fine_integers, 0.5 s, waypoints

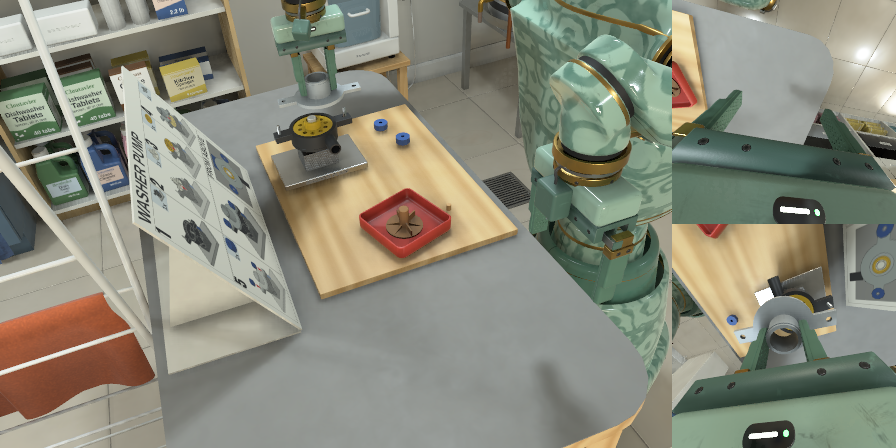R 537 -140 182, -1 1 -100, 99 -10 -1, 41. L 392 365 169, 0 0 -100, 0 100 0, 110. Base. Camera 736 750 658, -16 -74 -66, -94 31 -11
53709,-14022,18208,-23217,-20981,89,4093,39229,36474,16862,13,-31411,8,11000,0,0,0

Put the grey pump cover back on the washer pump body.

55408,-15140,16405,-22017,-22319,46,3094,39217,36535,16865,14,-31413,9,11000,-8,42,4
